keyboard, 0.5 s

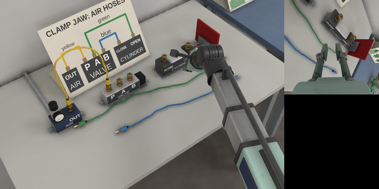R 147 962 980, -22 77 60, 22 -56 80, 23. Base. Camera 1097, -2 76 65, 100 3 0

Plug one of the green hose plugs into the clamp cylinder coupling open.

> d89 f18 w67 k4 q13 l19
